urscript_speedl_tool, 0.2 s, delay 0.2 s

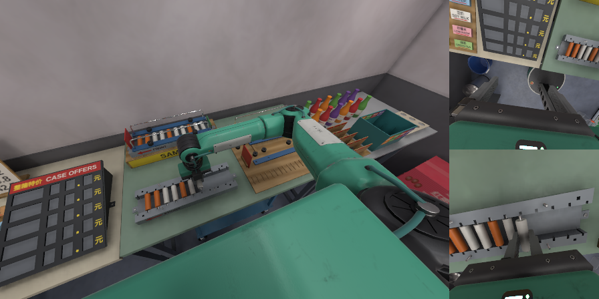R -109 567 306, 1 100 0, 93 0 36, 21. L -493 303 45, 0 100 0, 93 0 38, 110. Base. Head -22 50. Camera 1476, 0 77 64, 100 0 0

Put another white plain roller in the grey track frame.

speedl(in_tool([0.000, 0.000, 0.000, 0.00, 0.00, 0.00]), a=5) # right
rq_move(226) # right
speedl(in_tool([0.000, 0.000, 0.000, 0.00, 0.00, 0.00]), a=5) # left
rq_move(0) # left
set_base([0.000, 0.000, 0.00])
set_head([0.00, 0.00])
